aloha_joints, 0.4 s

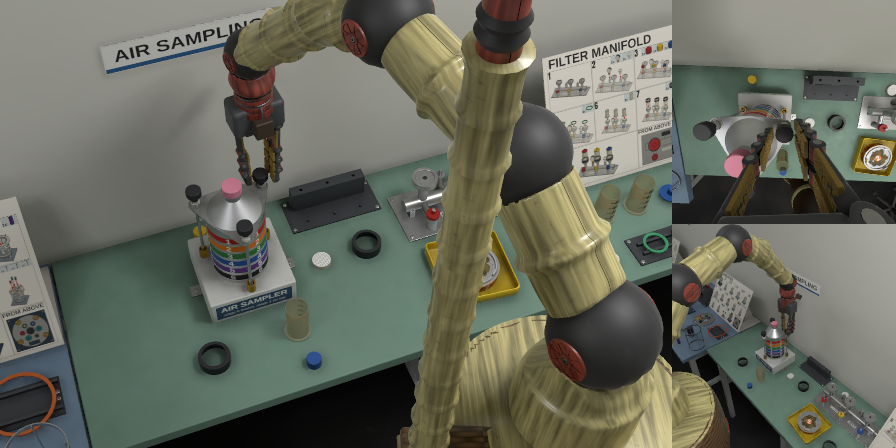R joints -37 48 21 66 0 44 -167, 603 434 258, 0 0 -100, 41 -91 0, 34. Torso joints 464. Base. Camera -508 321 1500, 62 -1 -78, -2 -100 1
[-0.646, 0.834, 0.372, 1.159, 0.002, 0.764, -2.921, 0.26, 0.464, 0.000, 0.000, 0.000]

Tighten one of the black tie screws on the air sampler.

[-0.646, 0.836, 0.371, 1.157, 0.001, 0.765, -2.919, 0.14, 0.464, 0.000, 0.000, 0.000]
